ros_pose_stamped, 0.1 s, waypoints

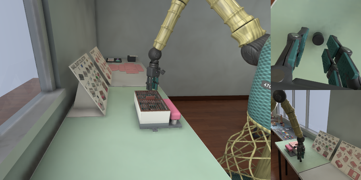R 556 -477 56, 1 0 -100, 86 50 0, 38. Base. Camera 797 507 426, -12 -92 -36, -99 11 4
pose: {position: {x: 0.5560, y: -0.4772, z: 0.0555}, orientation: {x: 0.499, y: 0.867, z: 0.000, w: 0.003}}
gripper: {position: 0.0385}
base: {forward: 0.0000, left: 0.0000, turn_left: 0.000}

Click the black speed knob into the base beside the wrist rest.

pose: {position: {x: 0.5597, y: -0.4756, z: 0.0390}, orientation: {x: 0.499, y: 0.867, z: 0.001, w: 0.003}}
base: {forward: 0.0000, left: 0.0001, turn_left: 0.000}
